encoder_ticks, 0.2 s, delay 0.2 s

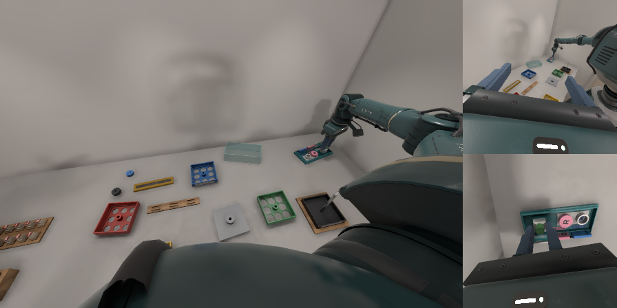R joints 62 72 -74 50 -89 76 150, 411 -654 50, 1 1 -100, -11 99 0, 25. L joints -9 42 47 115 -46 90 -53, 318 331 331, 32 -95 -7, -95 -32 -7, 110. Torso joints 384. Base. Head -25 45. Camera 103 -35 534, 64 -30 -71, -42 -91 0
2748,2871,1207,2614,1039,2911,3753,25,1942,2529,2585,3357,1522,3077,1445,110,384,0,0,2048,1763,2559

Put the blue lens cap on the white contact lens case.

2761,2881,1210,2628,1032,2927,3758,24,1942,2529,2586,3357,1522,3077,1444,110,384,0,0,2048,1764,2559
